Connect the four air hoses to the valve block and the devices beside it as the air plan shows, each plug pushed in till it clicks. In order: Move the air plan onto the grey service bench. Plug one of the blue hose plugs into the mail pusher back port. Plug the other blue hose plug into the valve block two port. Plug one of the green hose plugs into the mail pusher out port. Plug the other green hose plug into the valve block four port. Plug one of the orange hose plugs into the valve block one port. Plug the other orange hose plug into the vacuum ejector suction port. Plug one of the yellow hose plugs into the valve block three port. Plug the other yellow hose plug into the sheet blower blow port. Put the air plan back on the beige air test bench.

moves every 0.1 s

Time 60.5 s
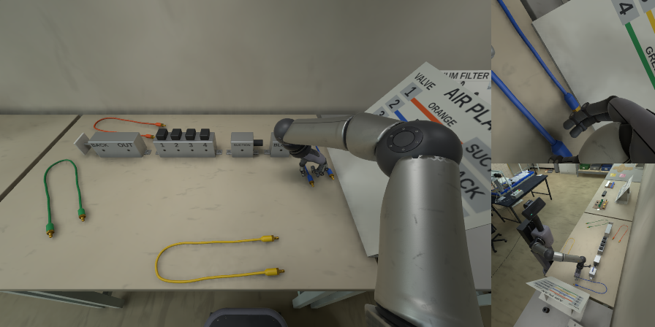C549 R554625350506599485600494503032t512517604i520562605m505562605r492533555e559547297 E500549

R500510499500503500500
hold
hold
R500501499
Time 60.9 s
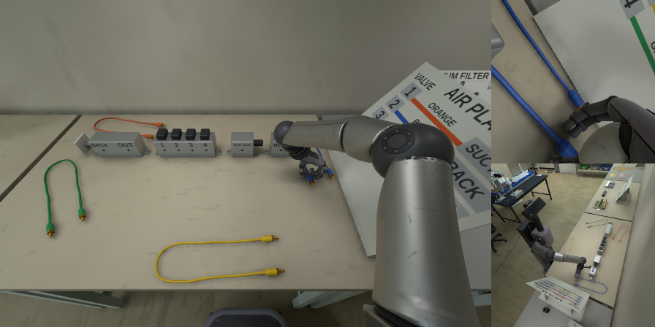C549 R555628350505599485600495501032t512517604i520562605m505562605r492533555e559549298 E500549

hold
Rt501500500
Rt501505500i500495500m500495500
hold
Ri500495500m500495500
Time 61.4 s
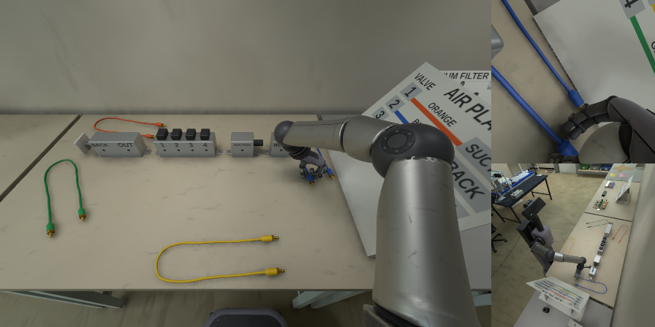C549 R555628351505599485600495501026t512519604i520558605m505558605r492533555e559549298 E500549

Rt501505500i500495500m500495500
Ri500495500m500495500
Rt501504500i500495500m500495500
Rt501505500i500494500m500495500
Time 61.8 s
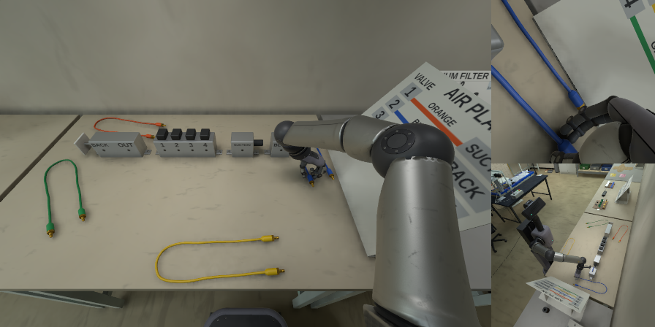C549 R555628351505599485600495501018t512522605i520552605m505552605r492533555e559549298 E500549

Ri500495500m500495500
Rt501505500i500494500m500494500
Ri500494500m500499500
Rt500501500i500494500
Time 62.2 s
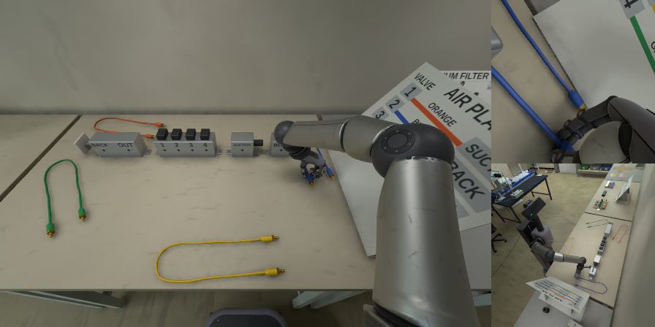C549 R555628351505599485600495501012t512523605i520546606m505549606r492533555e559549298 E500549

Rt501505499i500499499m500497498
Rt501509498i499498498m500494498r500501499
Rt502515496i499496497m500491497r500500497
R500496499e503500499
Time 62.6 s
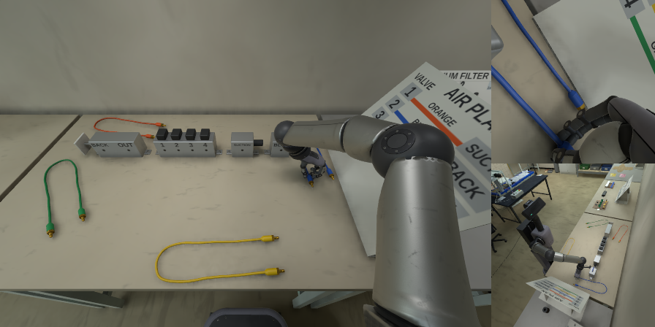C549 R555628351505599485600495501009t512524605i519544605m506548606r492534554e559549298 E500549

R500486499r500500498e504495497
R498471498t501511497i499497499m499493497r500500498e505487493
R494454497t500509498i499498500m499494498r500500498e503478489
R489447494500499500500m499494497r500500498e501473487
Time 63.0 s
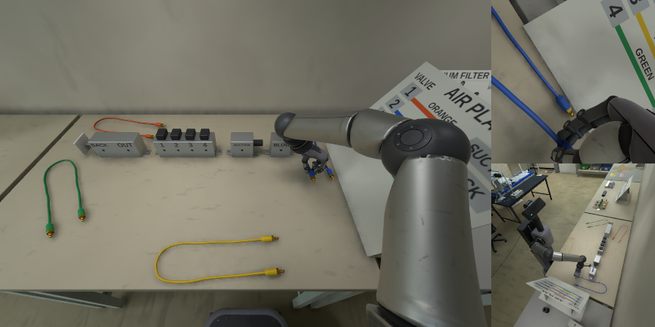C549 R554619350505599485600495501009t513525605i520544605m506549606r492534551e560546296 E500549

R483450491500496500500r500500498e500473487
R481461490500490500500t500510498i499496499m499493497r500501498
R482473491500483500500
R484482492500476500500
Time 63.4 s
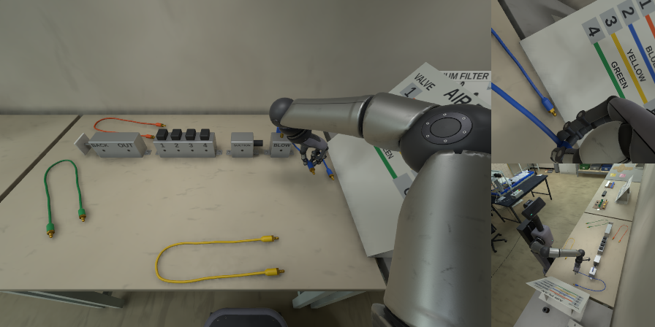C549 R549608348507599486599495509008t513525605i519544605m505548606r492534549e560538292 E500549

R485487492500471500500
R484490491501467500500t500511497m500492497r500501499e513485483
R483491491501466500500e516487483
R483493491501466500500t501512497i499495498e517490483
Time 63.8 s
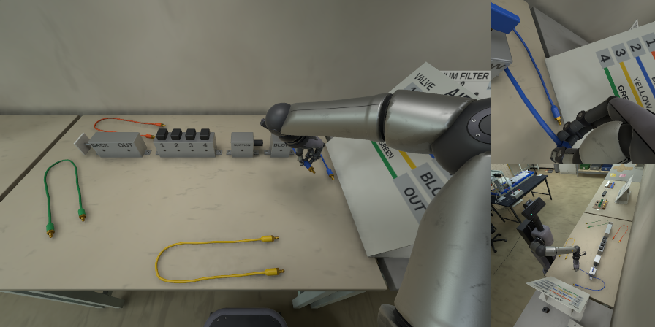C549 R544604345511599490588495546008t513525605i519544605m505548607r492535548e564532287 E500549

R483493491500466500500t501514496m500491496e517491483
R482495490500466500500t500511497m500492497e517493483
R482495490500465500500i500496499e519494483
R481497490500465501500e519497484
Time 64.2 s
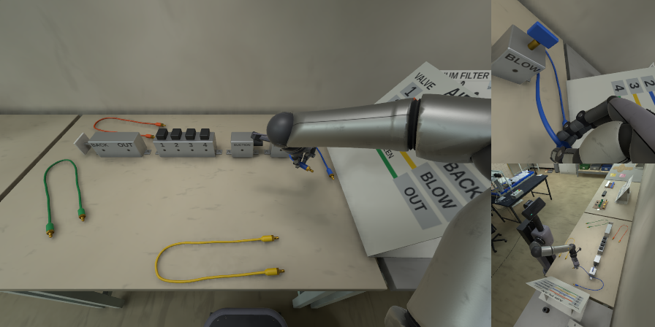C549 R539602342514599495565494576008t513525605i520543606m506548607r492535548e569529281 E500549

R482498490500466501500t500512497e520499485
R482498490500466501500e521501485
R482498490500466501500e522503486
R482498490500466501500e522505486
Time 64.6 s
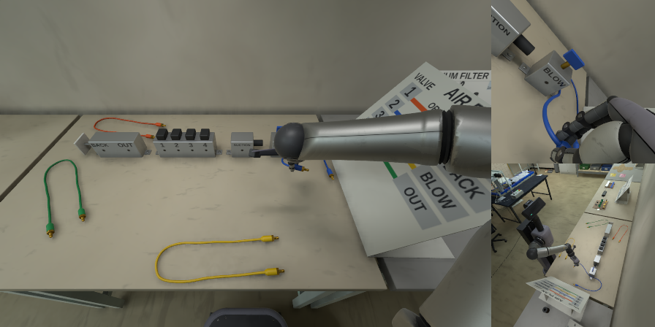C549 R533602340514599500532495595008t513525605i521543606m506548607r492535548e576529277 E500549

R482499490500466501500e522507487
R482500491501465500500e521509487
R482500491501465500500e520510488
R482500491500466501500e519511489
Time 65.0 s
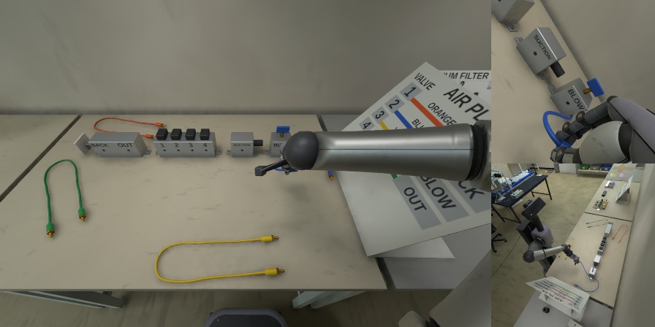C549 R528602337513599506498495600008t513525605i521543606m506548607r492535548e582532273 E500549

R482499491500466501500e518511490
R482499491500466501500e516511491
R482499491500465501500e514511492
R482499491500466500500e512511495
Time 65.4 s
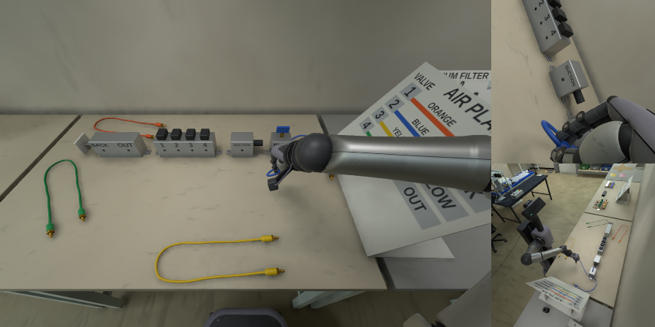C549 R522602334509599510457495590008t513525605i521543606m506548607r492535548e587535270 E500549

R482499491500466500500
R483499491500466501500
R483500491499465501500
R483499491499465501500
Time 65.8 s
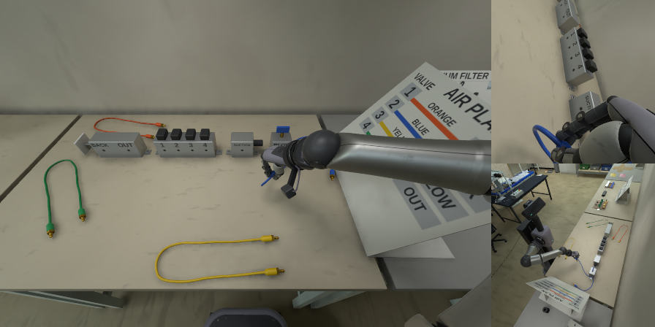C549 R517602332505599512430495571008t513525605i521543606m506548607r492535548e590539269 E500549

R482499492500465500500
R482499492500465500500
R482499492500465500500
R483500491500465501500
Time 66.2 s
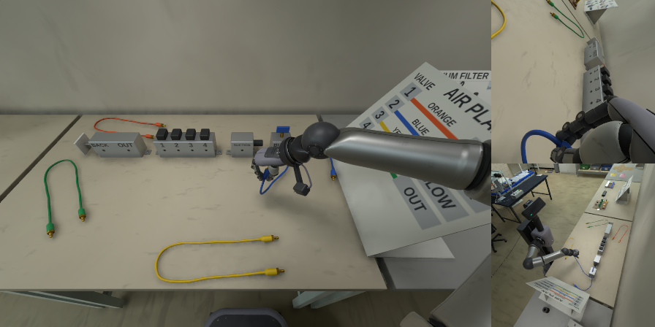C549 R511602329500599512407496536008t513525605i521543606m506548607r492535548e591544273 E500549

R483500491500466501500
R484500492500468500500
R485499493500472500500
R488499495499479500500
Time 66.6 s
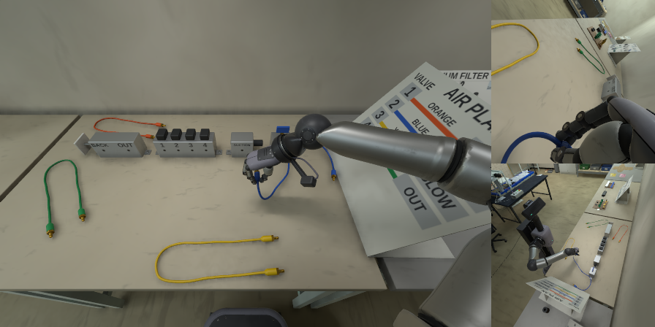C549 R506602327496599511400495502008t513525605i520543606m506548607r492535548e589549278 E500549

hold
hold
R499499499500498500500
hold
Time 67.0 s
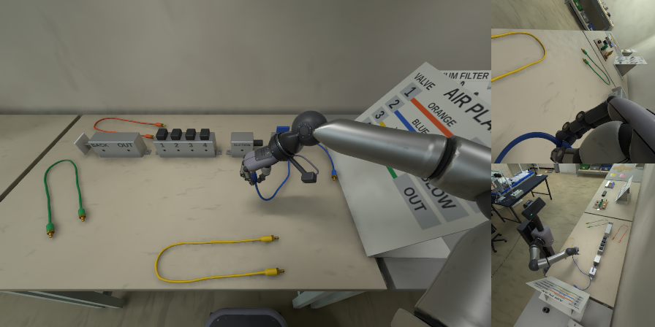C549 R505602326495599510400495495008t513525605i520543606m506548607r492535548e588550280 E500549

R499500499
hold
B500505502
B501514504
B502525507
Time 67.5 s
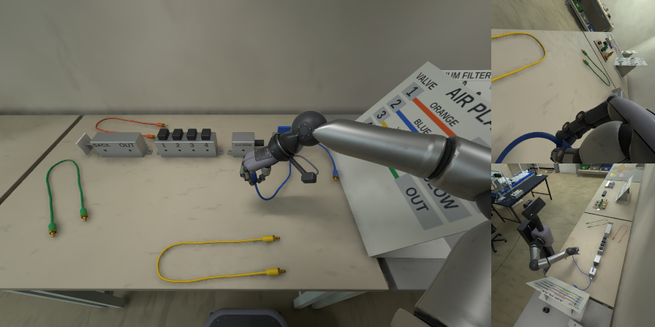C549 R505602326494599510400495494008t513525605i520543606m506548607r492535548e586551281 E500549

B502536510
B502545513
B503553515
B503559517
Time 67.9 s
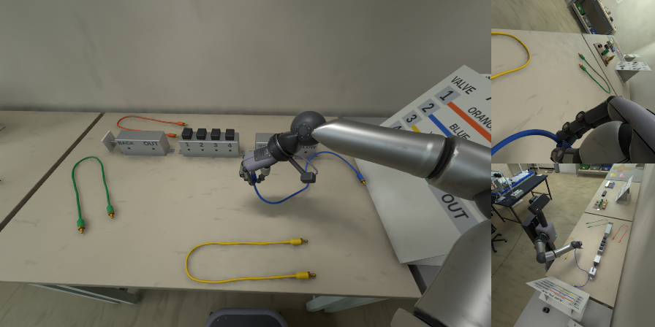C549 R505602326495599510400495494008t513525605i520543606m506548607r492535548e587550281 E500549

B503565519
B503569521
B503571521
B503572521
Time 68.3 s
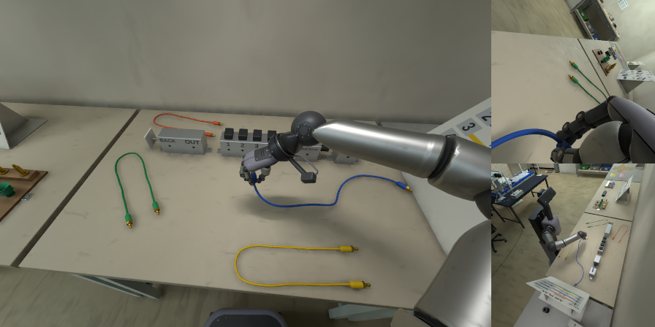C549 R505602326495599510400495494008t513525605i520543606m507548607r492535548e588550280 E500549

R500499499 B503571521
Re502504500 B503568520
B503563519
B503557517
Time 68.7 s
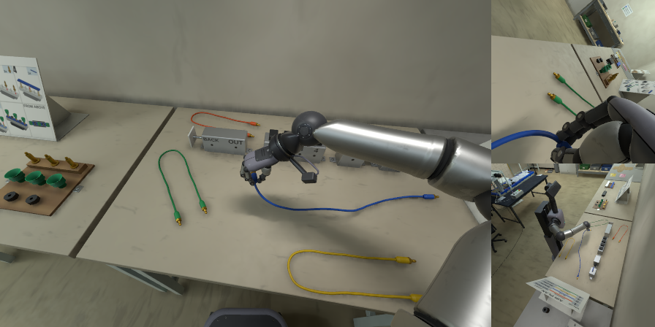C549 R506602326495599510400495494008t513525605i520543606m507548607r492535548e589551280 E500549

B503550515
B502542512
B502533509
B501523506
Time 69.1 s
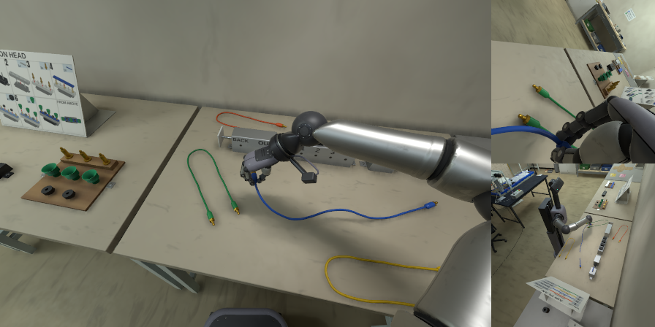C549 R506602326495599510400496494008t513525605i520543606m507548607r492535548e589552280 E500549

B501512504
hold
hold
hold
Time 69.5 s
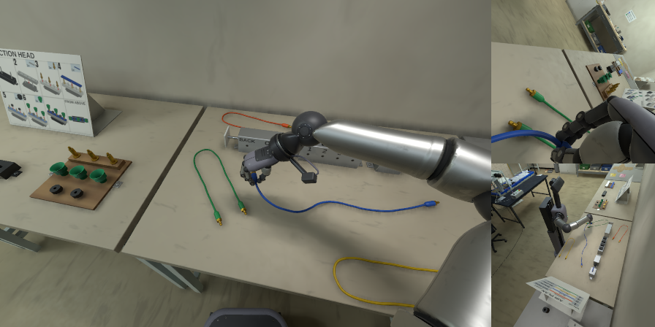C549 R505602326495599510400495494008t513525605i520543606m507548607r492535548e588552280 E500549

hold
hold
hold
hold
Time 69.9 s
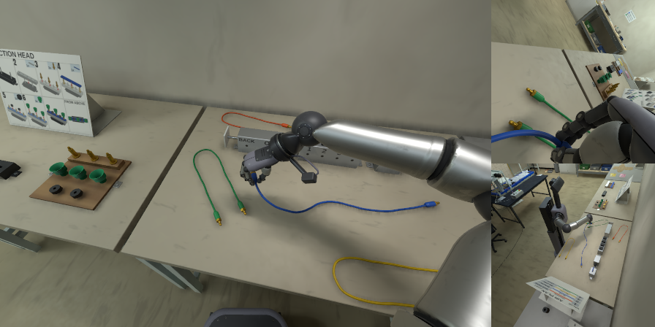C549 R505602326495599510400495494008t513525605i520543605m507548607r492535548e589552281 E500549

hold
hold
hold
hold
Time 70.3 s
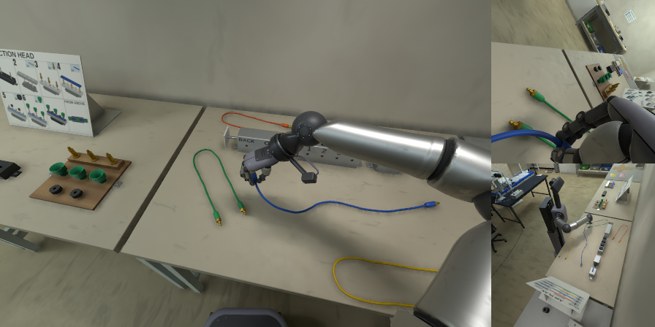C549 R505602326495599510400495494008t513525605i520543606m507548607r492535548e588552281 E500549

hold
hold
hold
hold
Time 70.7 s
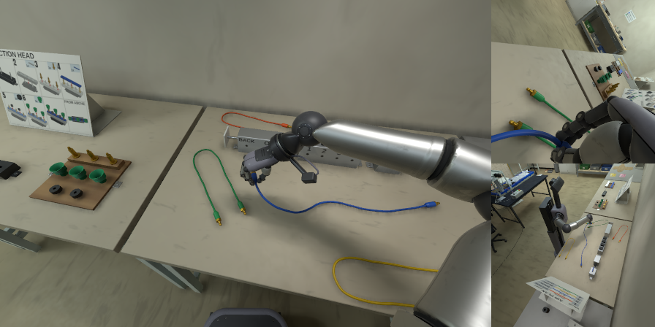C549 R505602326495599510400495494008t513525605i520543606m507548607r492535548e588552280 E500549

hold
hold
hold
hold
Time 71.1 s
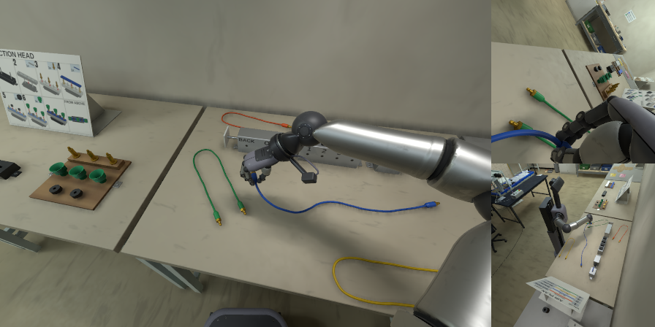C549 R505602326495599510400495494008t513525605i520543606m507548607r492535548e588552280 E500549

R496504510500502500500
R494509523500504500500
R490517540500506500500
R488522552500508500500
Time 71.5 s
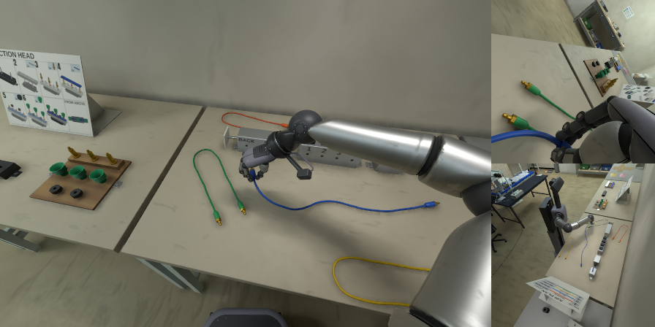C549 R504605332495599510400495498008t513525605i520543606m507548607r492535548e585552284 E500549

R486526561500509500500t501514496i498495498m498491496
R486527565500510500500t501515496m498490496r500501499
R489526562501509500500
R492523556501508500500t501516495m499490495
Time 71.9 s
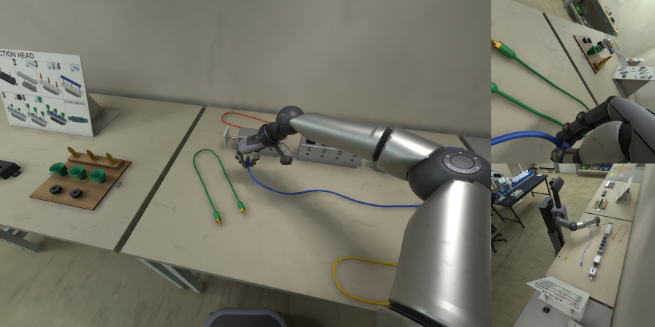C549 R500613352496599509400495508007t513525605i520543605m505548607r492536547e573557294 E500549

R497518545501506500500
R500513534
R501507520
hold
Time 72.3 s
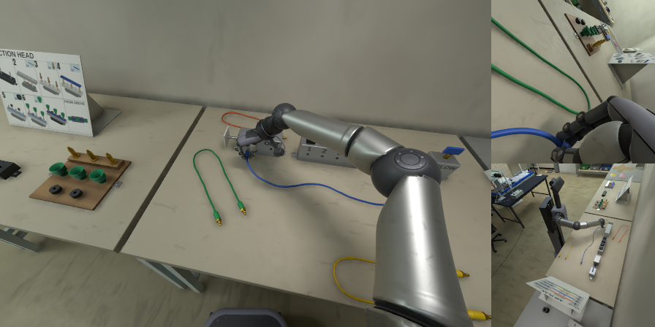C549 R500619364496599510401495513007t513525605i520543605m505547607r492536547e565562299 E500549

hold
R499500500501501499500t501512497i499496498m500492496
hold
hold
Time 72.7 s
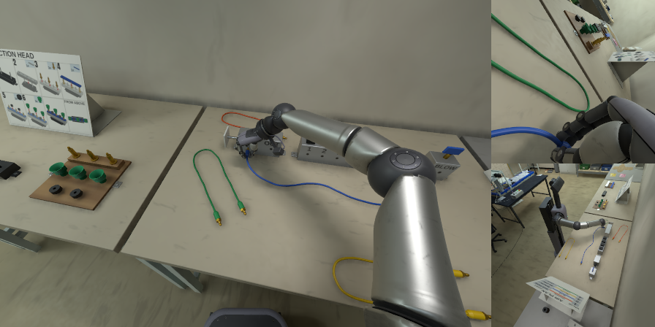C549 R500619365497599511401495513008t513525605i520543605m505548607r492536547e564563299 E500549

R499499499500500500500i499496499r500500501
hold
R498498500501501500500e501502500
R496498501503503499500e502500499
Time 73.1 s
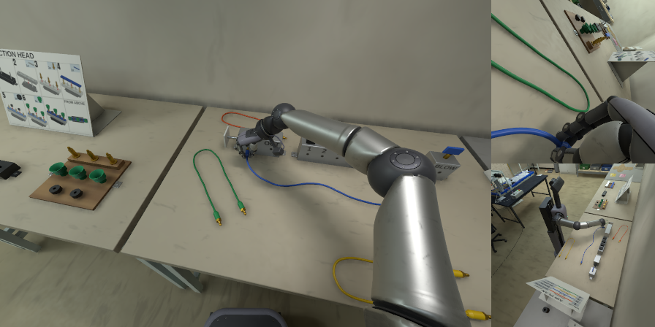C549 R500619365497599511401495513008t513525605i520543606m505548607r492536548e564563299 E500549

R494497502505505499500
R493497503507506499500
R494498503506506499500
R495500503
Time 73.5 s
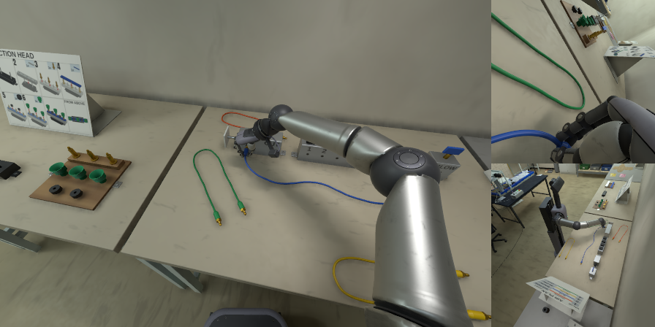C549 R498619367499599517402495519008t513525605i520543606m505548607r492536548e565561299 E500549

R497502504
R498503504
R499504504
R500503504
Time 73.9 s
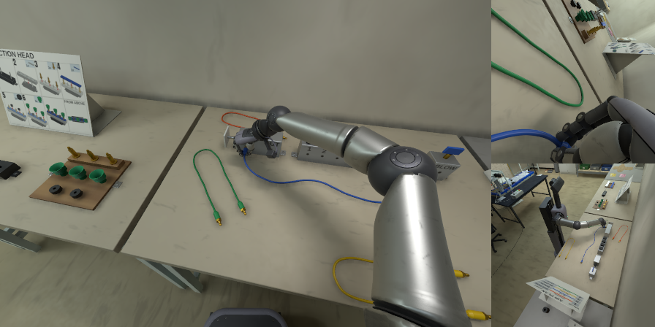C549 R498619368499598518402495521008t513525605i520543606m505548607r492536548e564562299 E500549

R500502504
R500499505
R501498505t500514496i499495498m499491496
R501497505t500515496r500500499
